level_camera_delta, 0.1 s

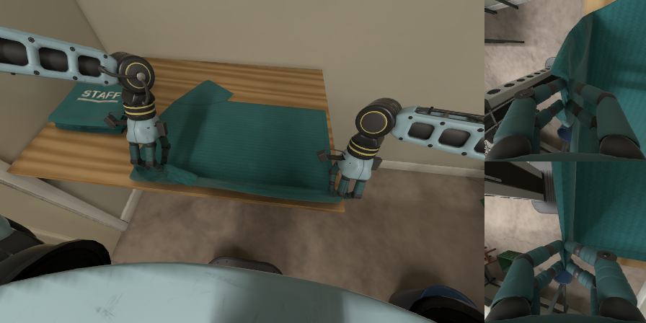R 265 488 205, -4 94 -33, 12 33 94, 0, tips 19 -9 129, 19 7 128, -19 8 128, -19 -9 129. L -227 426 255, -5 92 -39, 12 39 91, 0, tips 19 9 129, 19 -7 129, -19 -8 129, -19 8 129. Base. Head 8 58. Camera 1366, 0 85 53, 100 0 0

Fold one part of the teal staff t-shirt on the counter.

R502498518496500501500t500520488i500471480m500470479r500532479 L505496538499500500500t500480488i500530479m500532478r500469478 B500500500 E501500
